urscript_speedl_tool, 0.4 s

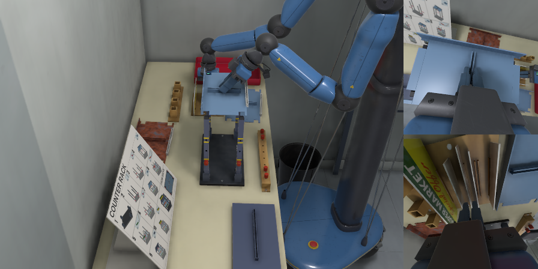R 24 1173 1734, -1 96 -26, 100 -1 -5, 9. L 75 901 1379, -61 79 3, 5 0 100, 10. Base. Camera 1246, 0 63 78, 100 0 0

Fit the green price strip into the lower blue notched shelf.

speedl(in_tool([0.007, -0.002, 0.025, 0.00, 0.00, 0.00]), a=5) # right
rq_move(229) # right
speedl(in_tool([-0.011, 0.000, 0.012, 0.00, 0.00, 0.00]), a=5) # left
rq_move(255) # left
set_base([0.000, 0.000, 0.000])
